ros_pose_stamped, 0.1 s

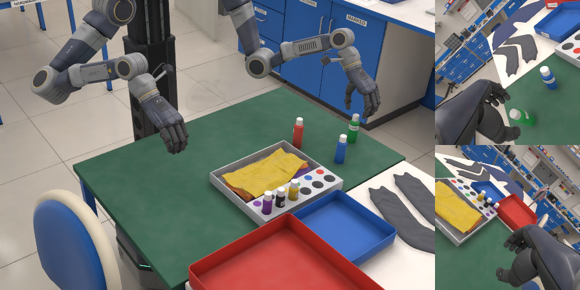R 445 -242 178, 10 2 -99, 97 20 10, 43, tips 15 18 124, 21 76 126, 4 75 126, -13 76 122, -27 78 109. L 562 385 124, 2 0 -100, -100 -1 -2, 56, tips 15 -11 125, 21 -82 125, 4 -82 125, -13 -83 121, -27 -85 109. Base. Camera 1423 -799 958, -66 48 -57, 58 81 0
right_pose: {position: {x: 0.4453, y: -0.2417, z: 0.1783}, orientation: {x: 0.630, y: 0.775, z: 0.040, w: 0.034}}
right_gripper: {position: 0.0427}
right_thumb: {thumb_x: 0.0149, thumb_y: 0.0179, thumb_z: 0.1245}
right_index: {index_x: 0.0209, index_y: 0.0758, index_z: 0.1260}
right_middle: {middle_x: 0.0035, middle_y: 0.0755, middle_z: 0.1257}
right_ring: {ring_x: -0.0129, ring_y: 0.0759, ring_z: 0.1219}
right_little: {little_x: -0.0274, little_y: 0.0782, little_z: 0.1089}
left_pose: {position: {x: 0.5625, y: 0.3848, z: 0.1242}, orientation: {x: -0.711, y: 0.703, z: -0.008, w: 0.008}}
left_gripper: {position: 0.0561}
left_thumb: {thumb_x: 0.0147, thumb_y: -0.0111, thumb_z: 0.1247}
left_index: {index_x: 0.0212, index_y: -0.0820, index_z: 0.1253}
left_middle: {middle_x: 0.0040, middle_y: -0.0823, middle_z: 0.1252}
left_ring: {ring_x: -0.0129, ring_y: -0.0828, ring_z: 0.1212}
left_little: {little_x: -0.0273, little_y: -0.0848, little_z: 0.1089}
base: {forward: 0.0000, left: 0.0000, turn_left: 0.000}

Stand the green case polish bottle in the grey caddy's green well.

right_pose: {position: {x: 0.4454, y: -0.2419, z: 0.1783}, orientation: {x: 0.631, y: 0.774, z: 0.040, w: 0.033}}
right_gripper: {position: 0.0429}
right_thumb: {thumb_x: 0.0150, thumb_y: 0.0180, thumb_z: 0.1245}
right_index: {index_x: 0.0208, index_y: 0.0758, index_z: 0.1260}
right_middle: {middle_x: 0.0036, middle_y: 0.0747, middle_z: 0.1256}
right_little: {little_x: -0.0272, little_y: 0.0781, little_z: 0.1087}
left_pose: {position: {x: 0.5625, y: 0.3849, z: 0.1075}, orientation: {x: -0.711, y: 0.703, z: -0.007, w: 0.008}}
left_thumb: {thumb_x: 0.0148, thumb_y: -0.0108, thumb_z: 0.1247}
left_index: {index_x: 0.0212, index_y: -0.0822, index_z: 0.1253}
left_middle: {middle_x: 0.0041, middle_y: -0.0823, middle_z: 0.1251}
left_ring: {ring_x: -0.0128, ring_y: -0.0830, ring_z: 0.1213}
left_little: {little_x: -0.0271, little_y: -0.0844, little_z: 0.1089}
base: {forward: -0.0001, left: 0.0000, turn_left: 0.000}
